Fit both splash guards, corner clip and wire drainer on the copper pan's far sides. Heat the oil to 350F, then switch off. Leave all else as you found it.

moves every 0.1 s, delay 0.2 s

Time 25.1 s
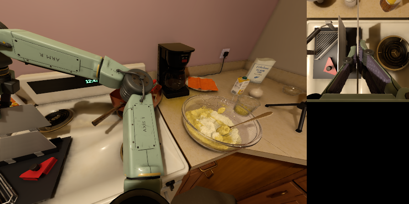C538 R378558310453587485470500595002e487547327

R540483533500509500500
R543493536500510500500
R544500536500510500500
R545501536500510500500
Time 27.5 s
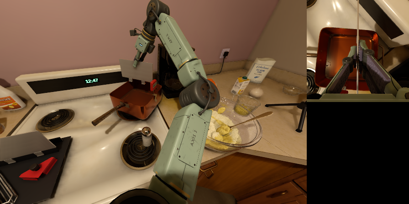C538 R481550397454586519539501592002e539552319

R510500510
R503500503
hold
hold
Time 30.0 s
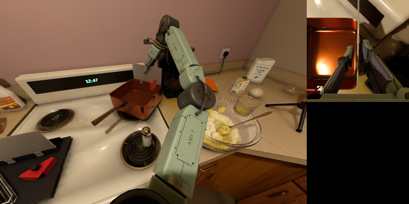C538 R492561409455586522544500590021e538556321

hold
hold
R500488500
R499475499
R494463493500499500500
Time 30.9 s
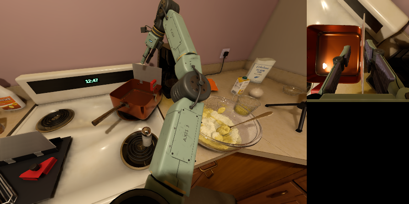C538 R488546405455587521542500591030e531547321

R462501460500492500500e514512499
R461500460500492501500
R461501460499492501500
R461501460499492501500
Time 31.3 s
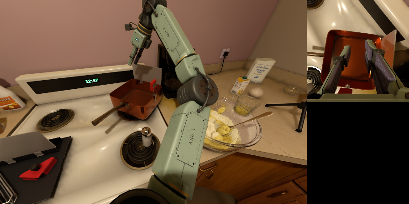C538 R473545389453587517532499595030e536549319

R460502459499491500500
R460503459499491500500
R461504460500492501500
R461504460500492501500
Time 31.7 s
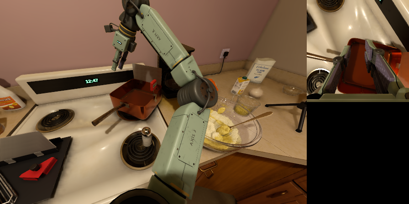C538 R456545372452587511521499598030e537551319

R461505460499492500500
R461506460499492500500
R461507460500492500500
R461508460500492501500
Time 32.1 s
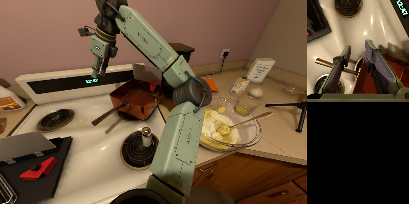C538 R440547356451587505510500599030e534552321

R461509460499492501500
R462510461499492500500
R463510462500492500500
R462511461500492501500e474501508
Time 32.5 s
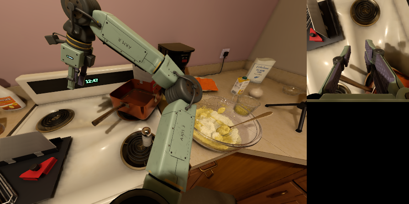C538 R424551339450587500499500600030e527551324

R462511461500492501500e472502508
R462511462499492500500
R462511461499492500500
R463511462500493500500
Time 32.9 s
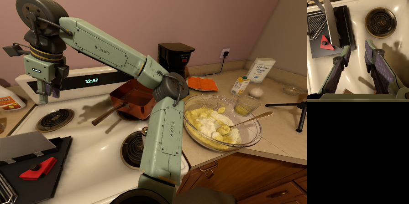C538 R408555323450587494488499599030e517551327

R463511462500493501500
R464511463500492501500
R466510464500492501500
R472508471500494500500
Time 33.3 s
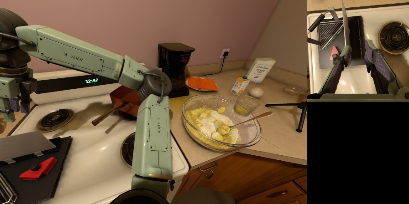C538 R393560307452587489477500597030e503549328

R481505480500497500500
R491503491
R497501497500499501500
hold
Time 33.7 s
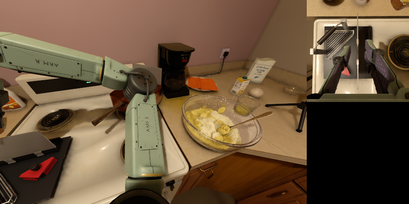C538 R382563296453587485470500595030e491547328

hold
R500511501
R500524501
R499533501
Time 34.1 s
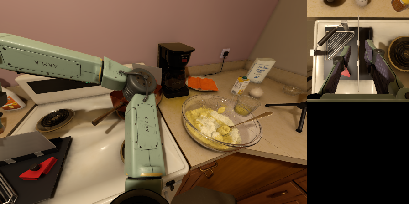C538 R382563296452586485469500595030e490547328

R499533501
R499527501
R500518501
R501509500
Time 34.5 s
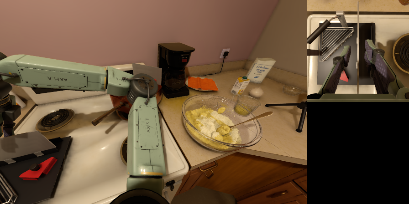C538 R381576296452586485469500595030e492553330

hold
hold
R499500500500499500470
hold
hold
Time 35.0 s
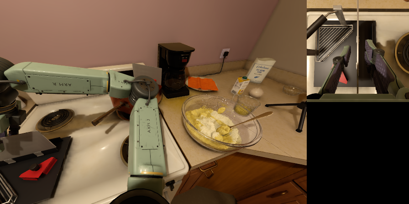C538 R382580296452586485469500595030e493555331

hold
hold
hold
hold
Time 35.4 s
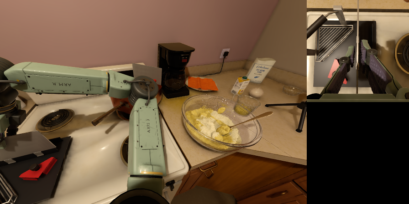C538 R381580296452586484468500595007e493555331

hold
hold
hold
R500488500
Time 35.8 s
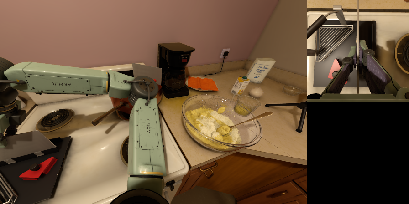C538 R381580296452586485469500595002e493555331

R500475501
R500461503
R500451504500501500500
R501447506e486485493
